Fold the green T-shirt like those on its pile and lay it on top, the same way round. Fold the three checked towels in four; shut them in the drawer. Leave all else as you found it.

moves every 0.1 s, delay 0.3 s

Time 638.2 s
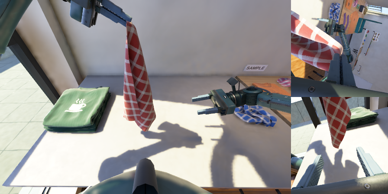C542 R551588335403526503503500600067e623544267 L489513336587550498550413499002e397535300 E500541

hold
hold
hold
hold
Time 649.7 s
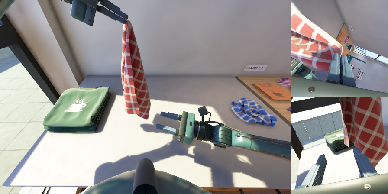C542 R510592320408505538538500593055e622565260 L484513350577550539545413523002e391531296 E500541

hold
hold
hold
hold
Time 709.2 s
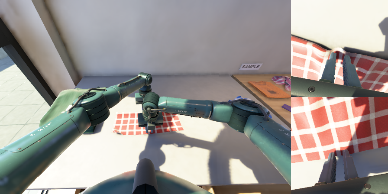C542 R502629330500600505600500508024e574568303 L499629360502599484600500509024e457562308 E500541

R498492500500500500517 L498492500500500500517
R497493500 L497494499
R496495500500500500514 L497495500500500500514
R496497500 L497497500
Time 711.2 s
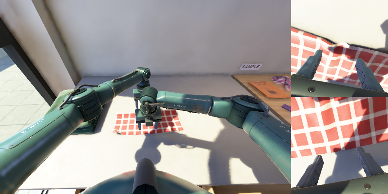C542 R500624330500600505600500508068e572566304 L497624360501599484600500509068e451561309 E500541

R502514500 L503514500501500500500
R502511500501500500500 L502511500
R501507500 L501508500501501500500
R501504500
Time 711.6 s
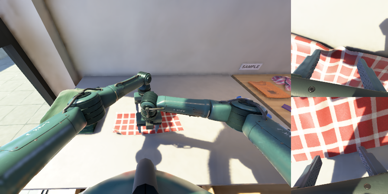C542 R501629330500600506600500508074e573569303 L498629360501599485600500508074e454563308 E500541

hold
hold
hold
R499500500 L500501500
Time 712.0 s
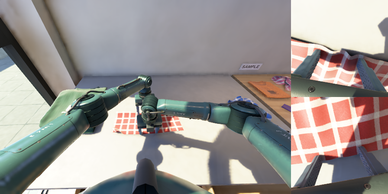C542 R501633330500600507600500508074e573570302 L499633360501599486600500507074e456564307 E500541

R499502500 L500503500
R500504500 L500504499
R500505501 L500505499
R500506501
hold
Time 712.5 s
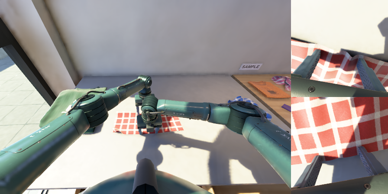C542 R501633330500600507600500508074e573570302 L499633360501599486600500507074e456564307 E500541

R500505500
hold
R500504500500500501496 L500505499499499499496
hold
L501505499500500499500
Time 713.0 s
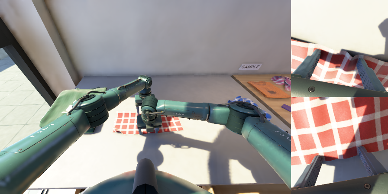C542 R501634330500600507600499507075e572570303 L499633361501599487600500507074e457564308 E500541

hold
R500505500499500500495 L501504499499500499496
hold
R501504500 L501505500
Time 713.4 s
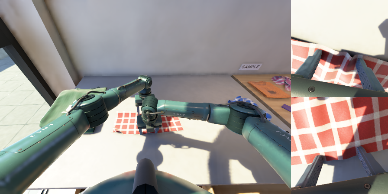C542 R501634330500600508600500507071e573570303 L499633361500599487600501507070e456564308 E500541

hold
R500504500499500501496 L501505499500500499495
R500505500
L501504499
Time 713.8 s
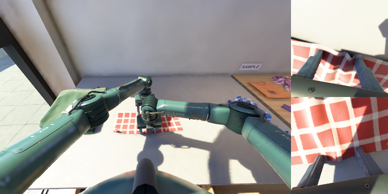C542 R501634331500600507600499507066e573570303 L499633361500599487600501507067e457564308 E500541

R500505500500500500500
R500504500500500500495 L501505499499500499496
hold
hold
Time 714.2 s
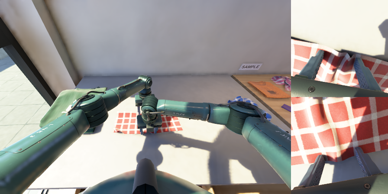C542 R501634331500600507600500507062e573570303 L499633361500599487600500507062e456564308 E500541

R501505499
R501505499499500501496 L501505500500500499495
hold
R500505500
hold
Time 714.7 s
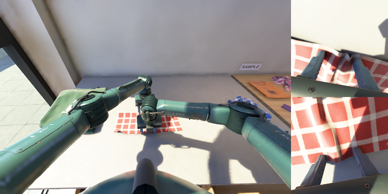C542 R501634331500600507600499507058e573570303 L499633361501599487600500507058e456564308 E500541

R500505500499500500496 L501505499499501499496
hold
hold
hold
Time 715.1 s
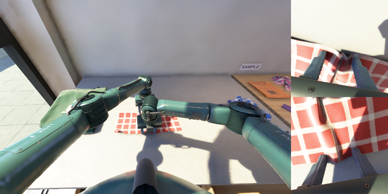C542 R501634331500600507600500507050e573570303 L499633361500599487600501507050e456564308 E500541

R500504499500500501495 L501505500500500499495
hold
R500505499
L500504499499500499500
hold
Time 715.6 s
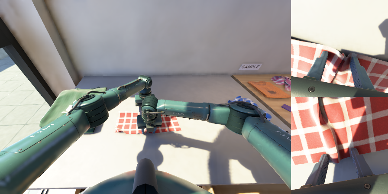C542 R501633331500600507600500507045e573570303 L499633361501599487600500507045e456564308 E500541

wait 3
R500505499499500500494 L501505499500500499494
hold
R500504499
L500504500499500500500
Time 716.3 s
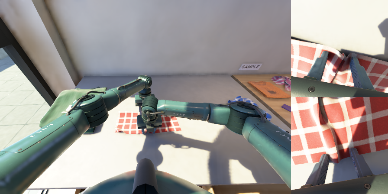C542 R501634331500600508600500507045e573570302 L499633361501599487600500507045e456564308 E500541

hold
R500505500
R500505500499500501494 L500505500500500499494
hold
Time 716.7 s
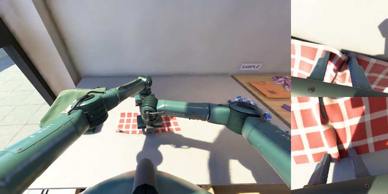C542 R501634330500600507600500507040e573570303 L499633361501599487600500507040e456564308 E500541

R500504499
L501504499
R500504499500500500494 L501504499499500500494
hold
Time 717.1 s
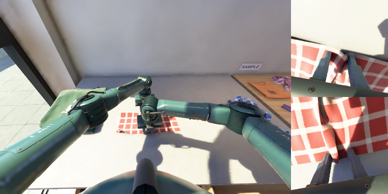C542 R501634331499600507600500507034e573571303 L499633361501599487600500507034e456564308 E500541

hold
R500505500
R500504500499500500494 L501505499500500499494
hold
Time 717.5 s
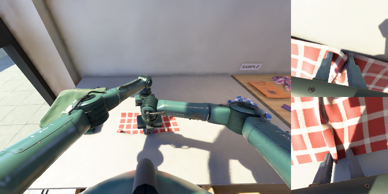C542 R501633330500600508600500507028e573570302 L499633361500599487600501507028e457564307 E500541

R500505499499500500494 L500504500500500499493
hold
R500504499 L500505500
hold
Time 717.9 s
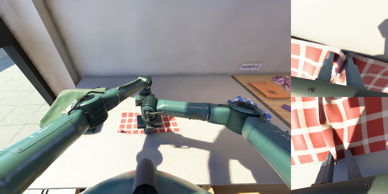C542 R501634331500600507600499507019e573570303 L499633361501599487600500508019e456565308 E500541

R500504499499500501493 L500505499499500500493
hold
L500504499
R500505500
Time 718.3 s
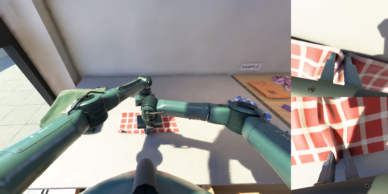C542 R501634331500600507600500507013e573570303 L499633361501599487600500508015e456565308 E500541

R500505500499500500497 L500505499500500500493
hold
R501504499 L500504500
hold
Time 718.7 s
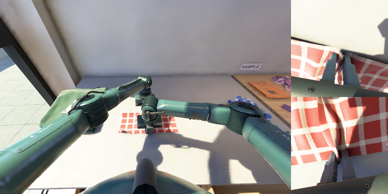C542 R501634331499600507600500507006e573571303 L499633361501599487600500508007e456565308 E500541

L500505500
hold
R500505499
L500504500
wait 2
L500505500
hold
R501504499
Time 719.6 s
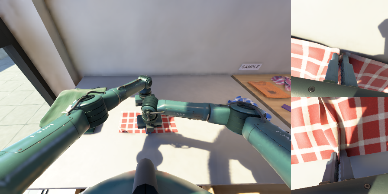C542 R501633331499600507600500507006e573571302 L499633361501599487600500508007e456565308 E500541

hold
L500504500
R500505499
hold
hold
L500505500
R501504499
hold
hold
R500505499 L500504500
hold
hold
L500505500
hold
R501504499
hold
L500504500
R500505499
hold
hold
L500505500
hold
R501504499
hold
hold
R500505499 L500504500
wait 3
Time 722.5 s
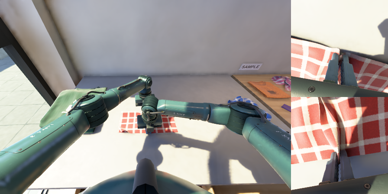C542 R501633331499600507600500507006e573571302 L499633361501599487600500508007e456565308 E500541

L500505500
R501504499
hold
hold
R500505499
L500504500
hold
hold
L500505500
R501504499
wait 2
R501499499 L500499500
R501492499 L500493500499501499500
R501483500500500500495 L500483500
R500475499 L500475500
R500472499 L500472500
